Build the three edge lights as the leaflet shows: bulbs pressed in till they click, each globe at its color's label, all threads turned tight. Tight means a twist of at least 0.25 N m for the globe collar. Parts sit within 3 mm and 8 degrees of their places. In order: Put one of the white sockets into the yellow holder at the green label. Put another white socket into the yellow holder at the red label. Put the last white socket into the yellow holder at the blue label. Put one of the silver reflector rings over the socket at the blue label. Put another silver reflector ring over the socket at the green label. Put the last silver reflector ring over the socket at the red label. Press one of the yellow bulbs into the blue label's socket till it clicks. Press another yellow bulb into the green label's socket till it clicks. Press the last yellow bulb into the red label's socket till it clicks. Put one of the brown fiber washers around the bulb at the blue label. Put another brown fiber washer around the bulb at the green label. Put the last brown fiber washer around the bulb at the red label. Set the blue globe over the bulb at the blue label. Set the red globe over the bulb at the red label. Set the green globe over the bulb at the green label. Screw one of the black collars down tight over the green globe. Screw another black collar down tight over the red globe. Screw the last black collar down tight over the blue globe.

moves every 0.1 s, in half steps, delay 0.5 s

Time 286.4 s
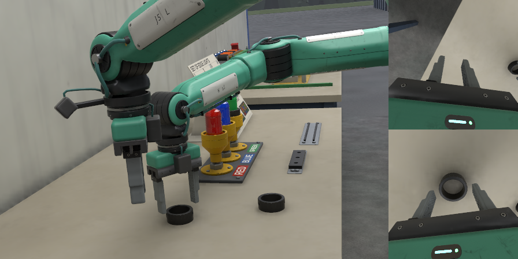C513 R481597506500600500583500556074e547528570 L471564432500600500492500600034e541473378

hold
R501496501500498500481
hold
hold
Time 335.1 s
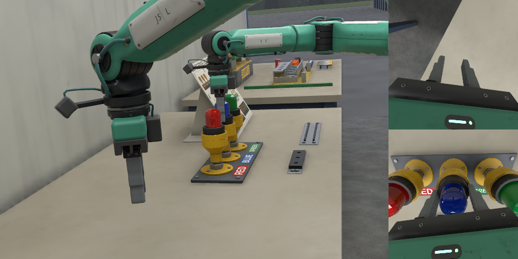C513 R514572605500600500532500595058e600521640 L471563432500600500492500600034e541473378

R501498499499608499500
R501498499500610500500
R501498499501610499500
R501498499500608497500
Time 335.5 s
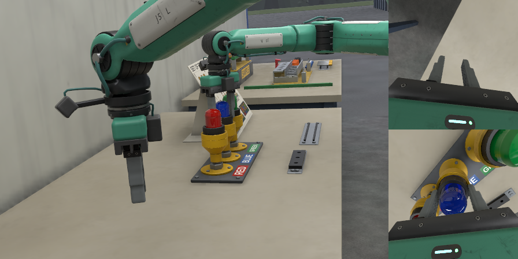C513 R514572605499600500590500543058e600521640 L471563432500600500492500600034e541473378

R501498499499610499500e494496497 Le497502506
R500498500499610499500
R500498500499610499500
R500498500500610500500
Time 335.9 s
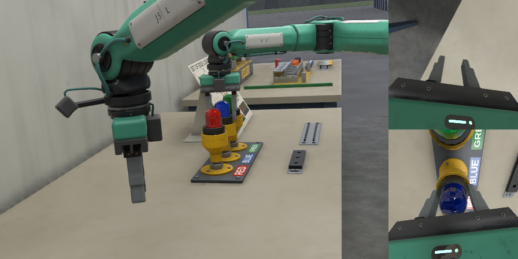C513 R514572605499600500597501476058e600521640 L471563432500600500492500600034e540473378

R500498500500610500500
R500498500500608500500
R500498500500610500500e494496497
R500498500500610500500
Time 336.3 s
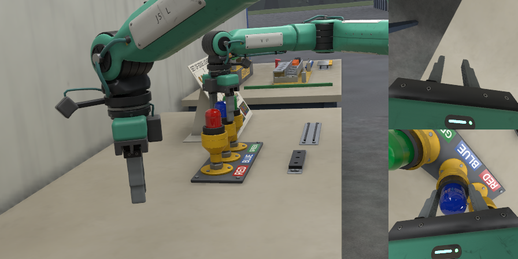C513 R514572605500600500543500410058e600520640 L471563432500600500492500600034e541473378

R500498500500608500500
R500498500500608500500
R500498500500608500500
R500498500500610500500e494496497
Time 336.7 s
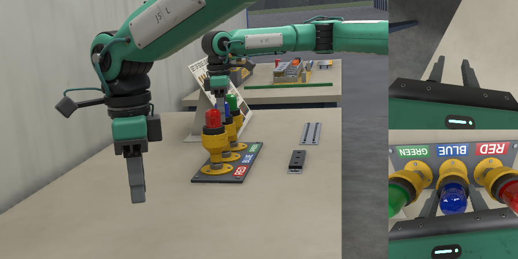C513 R514572605500600500476500403058e600521640 L471563432500600500492500600034e541473378

R500498500500612500500
R500498500500608500500
R501498501500610500500
R501498501500610500500
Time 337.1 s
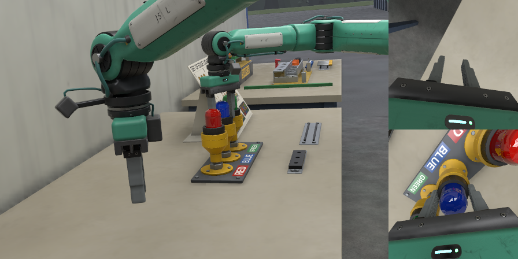C513 R514572605500600500414500449058e600520640 L471563432500600500492500600034e540473379

R501498501499604499500e494494497 Le497502506
R501498501499566499500
R500498500500526500500
hold
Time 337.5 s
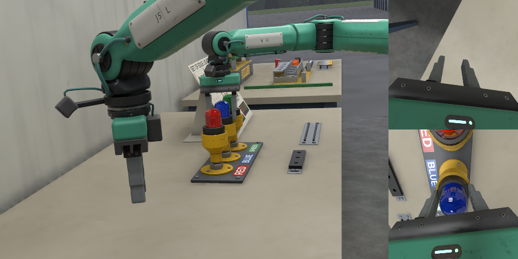C513 R514572605500600500406500534058e600520640 L471563432500600500492500600034e540473378

hold
R500498500500500500510
hold
hold
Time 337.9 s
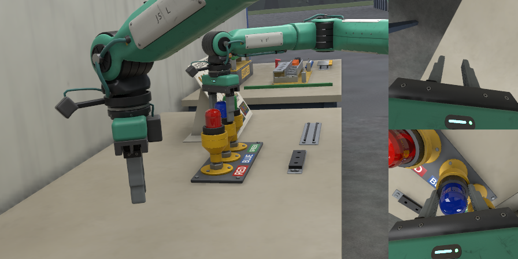C513 R514572605499600500439500579058e600519640 L471564432500600500492500600034e541473379

R503498500
R504498499500492500500
R504498499500456500500
R503498500500416500500
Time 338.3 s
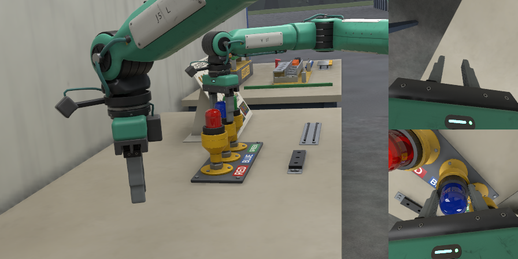C513 R514572605499600500441500581061e600519640 L471563432500600500492500600034e541473379

R501498501500396500500
R503498500500392500500
R503498500500390500500
R503498500501390501500e494498497
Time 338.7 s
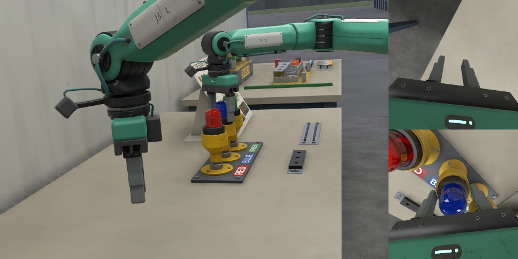C513 R514572605500600500440500580068e600519640 L471563432500600500492500600034e541473379

R501500499500390503500
R501498499499390501500
R503498500500390500500
R503498500501390501500
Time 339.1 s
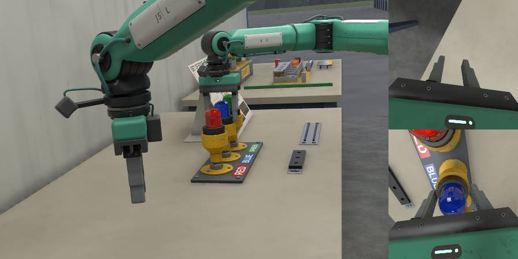C513 R514572605500600500401500515068e600520640 L471563432500600500492500600034e541473379

R503498500501392501500e494496497
R503498500500392500500
R501498499500390500500
R501500499499392501500
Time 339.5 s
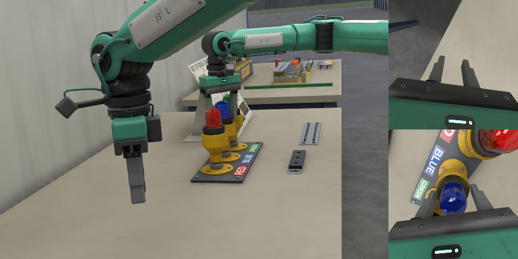C513 R514572605500600500414500448068e600520640 L471563432500600500492500600034e541473379

R501498499499392501500
R503498500500390500500
R503498500501390501500e494496497
R501498501500390503500
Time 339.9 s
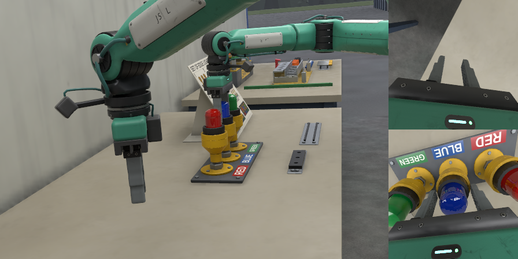C513 R514572605500600500477500403068e600520640 L471563432500600500492500600034e541473379

R501498501499390501500
R503498500500392500500
R501498499500390500500
R501498499500390500500
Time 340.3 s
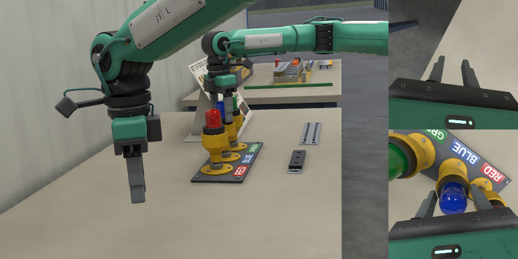C513 R514572605500600500561500420068e600521640 L471563432500600500492500600034e541473379

R503498500501390501500e494496497
R503498500501390501500
R503498500500392500500
R501500499500392500500
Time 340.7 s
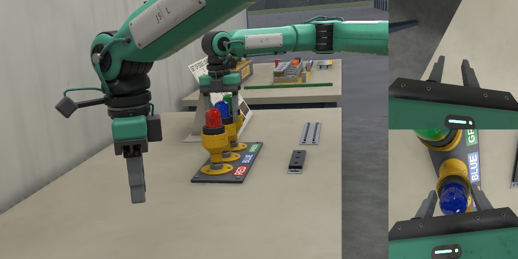C513 R514572605500600500597500477068e600521640 L471563432500600500492500600034e541473379

R501498499499390501500
R503498500499390501500
R503498500501390501500e494498497
R503498500501398501500
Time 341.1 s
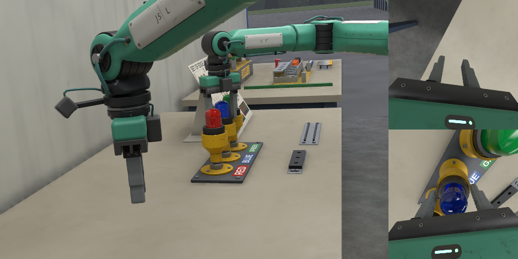C513 R514572605500600500585500553068e600521640 L471563432500600500492500600034e541473379

R501496499500434500500
hold
R500498500500496500500
hold
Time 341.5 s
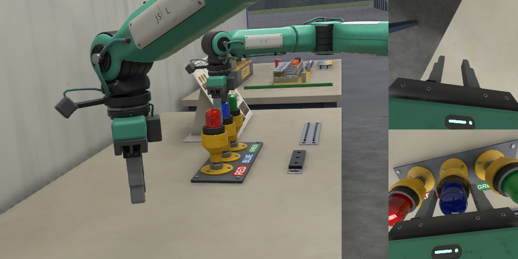C513 R514572605500600499513501599068e600521640 L471563432500600500492500600034e541473379

hold
R503498500500502500487
hold
hold
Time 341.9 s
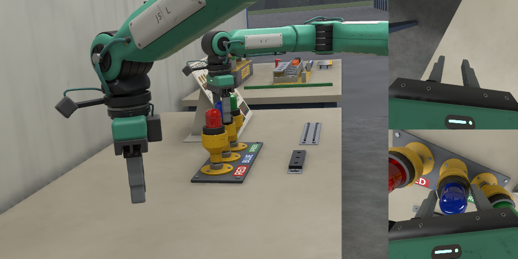C513 R514572605500600500474500596068e600521640 L471563432500600500492500600034e541473379

hold
R503498500500506500500
R503498500500544500500
R503498500500584500500
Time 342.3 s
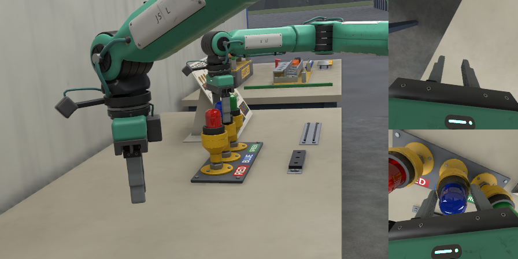C513 R514572605500600500474500597058e600521640 L471563432500600500492500600034e541473379

R503498500500606500500
R503498500500608500500e494496497
R503498500500608500500
R503498500500608500500
R501498499499610499500
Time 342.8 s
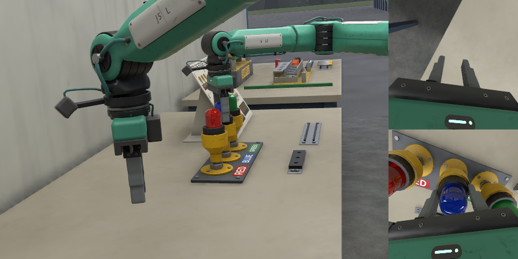C513 R514572605500600500494500600058e600522640 L471564432500600500492500600034e541473379

R501498499499610499500
R501498499501608499500e494496497
R501498499501608499500 Le494508500
R501498499499610499500
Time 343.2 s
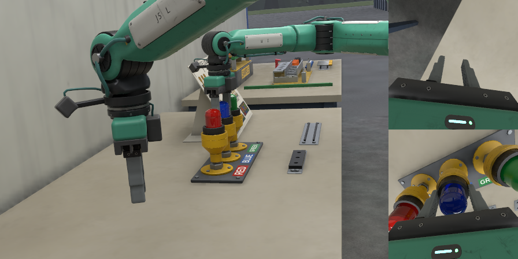C513 R514572605499600500558500581058e600521640 L471563432500600500492500600034e541473379

R501498499499610499500e494498497
R501498499499610499500
R501498499501610499500
R501498499500610497500
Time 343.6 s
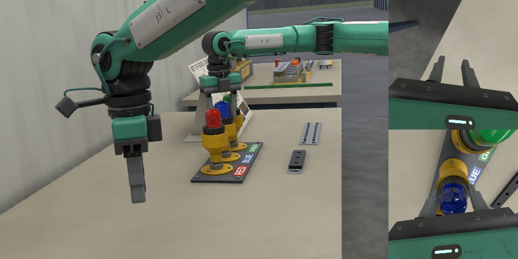C513 R514572605499600500600501507058e600521640 L471563432500600500492500600034e540473378

R499498499499608499500
R499498499499608501500e494496497 Le497502506
R500498500500610500500
R500498500500610500500
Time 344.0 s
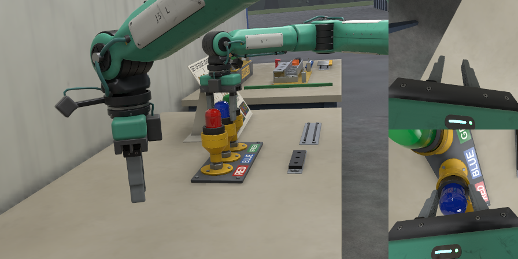C513 R514572605499600500574500433058e600521640 L471563432500600500492500600034e540473378

R500498500500610500500
R500498500500610500500
R500498500500610500500
R500498500500610500500e494496497
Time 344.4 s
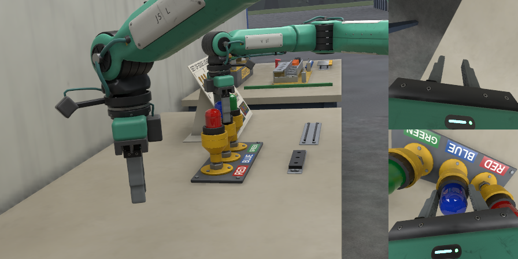C513 R514572605500600500506500400058e600520640 L471563432500600500492500600034e540473378

R500498500500610500500
R500498500500608500500
R500498500500610500500
R501498501500610500500e494496497
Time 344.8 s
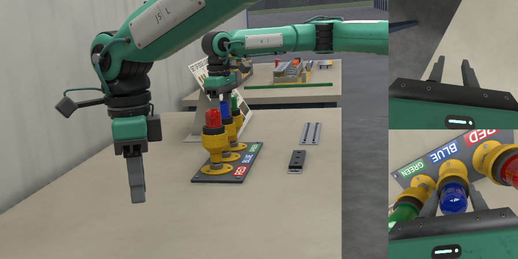C513 R514572605500600500441500420058e600521640 L471563432500600500492500600034e540473378

R501498501501610499500
R501498501500610497500
R501498501499604499500
R501498501499566499500
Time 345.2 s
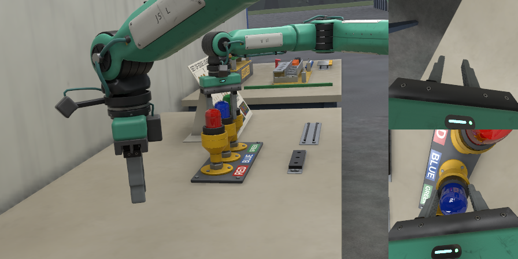C513 R514572605500600500400500495058e600521640 L471563432500600500492500600034e540473378

hold
R501498501500504500500
hold
hold
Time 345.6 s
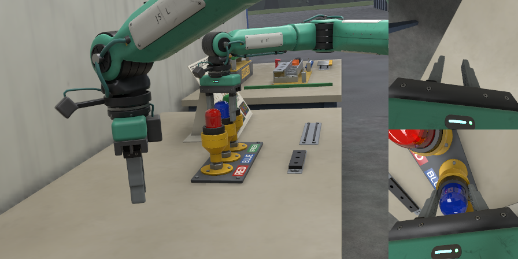C513 R514572605500600500420499560058e600520640 L471563432500600500492500600034e541473378

R503498500500500500510
hold
hold
hold
R503498500500492500500
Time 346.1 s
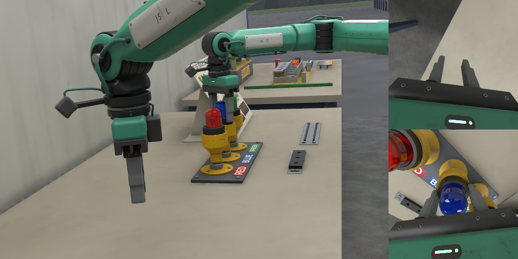C513 R514572605500600500441500581058e600520640 L471563432500600500492500600034e541473378

R503498500500456500500
R501498499500416500500
R501500499500396500500e494498497
R501500499500392500500
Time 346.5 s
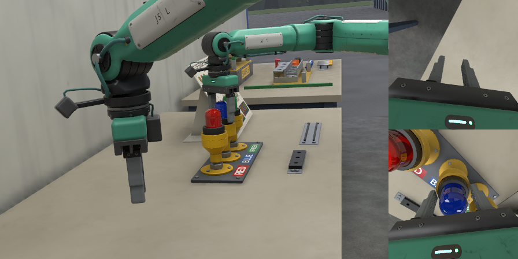C513 R514572605500600500441500581068e600520640 L471564432500600500492500600034e541473378

R501498501499392501500
R503498500499392501500
R503498500501394501500
R503498500501392501500
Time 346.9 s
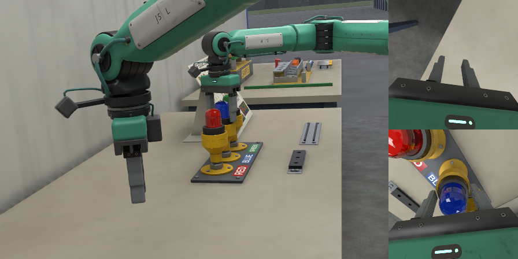C513 R514572605500600500420500560068e600520640 L471563432500600500492500600034e541473378

R501498499501390501500e496496498 Le497502506
R501498501499400501500
R503496500500436500500
R503498500500476500500
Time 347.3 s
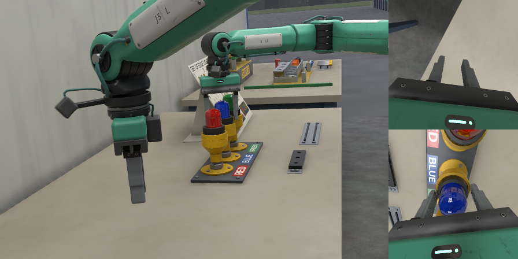C513 R514573605500600499401500486068e600521640 L471564432500600500492500600034e540473378

hold
hold
R503498500500500500484
hold
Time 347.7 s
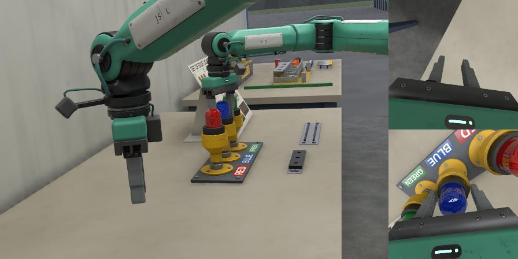C513 R514572605500600500443500418068e600520640 L471564432500600500492500600034e541473378

hold
hold
R501498499500506500500
R501498499500532500500
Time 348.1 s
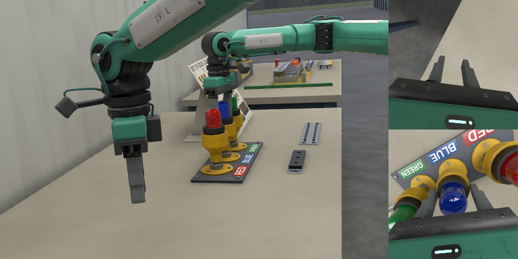C513 R514572605500600500447500415068e600520640 L471563432500600500492500600034e541473378

R501498499500562500500
R501498499500578500500
R501498499500582500500
R501498499500582500500
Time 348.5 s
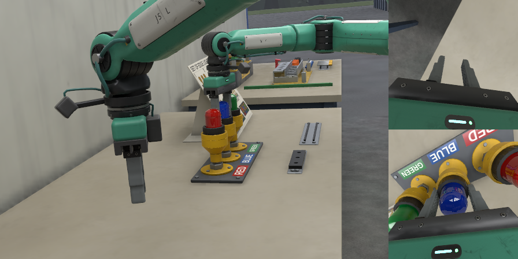C513 R514572605500600500446500416057e600520640 L471563432500600500492500600034e541473378

R501498499500580500500e494496497
R501498499500576500500
R501498499500568500500
R501498499500558500500
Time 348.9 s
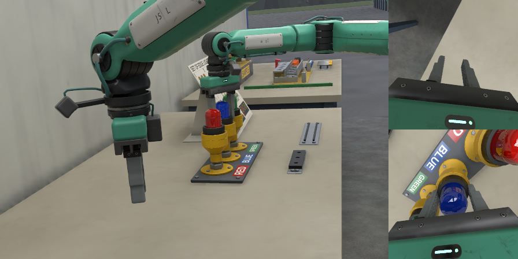C513 R514572605500600500415500447057e600521640 L471563432500600500492500600034e541473378

R501498499499548499500
R501498499499540499500
R501498499500536500500
R500498500500534500500
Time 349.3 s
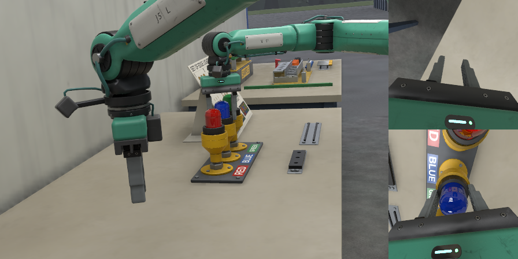C513 R514573605499600500400499500057e600520640 L471563432500600500492500600034e541473378

R501498501500532500500
R501498501500524500500
R501498501
hold
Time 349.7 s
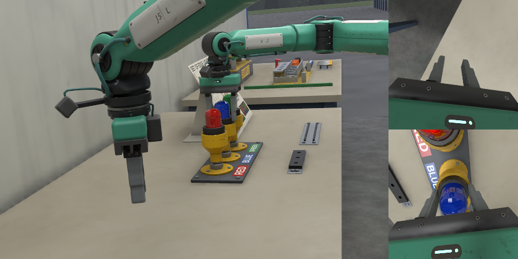C513 R514573605500600500406500534057e600520640 L471563432500600500492500600034e541473378

hold
R501498501500504500510
hold
hold
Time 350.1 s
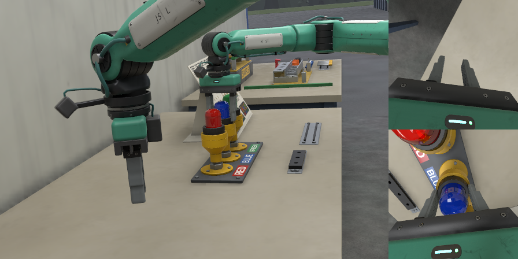C513 R514572605500600500411500546058e600521640 L471563432500600500492500600034e541473378

hold
R501488499
R501468499
R503444500500498500500e497472497
R504426499500492500500
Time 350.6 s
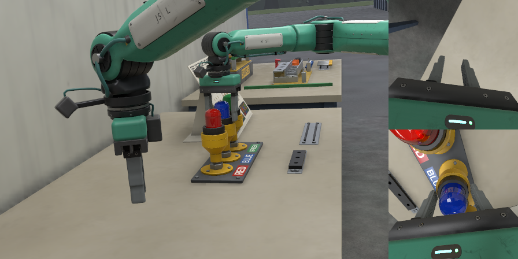C513 R514573605500600500412500547068e600521640 L471563432500600500492500600034e541473378

R503420500500482500500
R501422499500472500500
R500428500500466500500
R501430499500464500500
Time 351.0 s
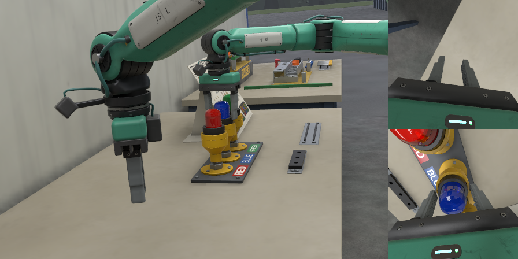C513 R514570605500600500412500548068e600520640 L471563432500600500492500600034e541473378

R503434500501468501500
R503442500501472501500
R503458500500480500500
R503480500500490500500
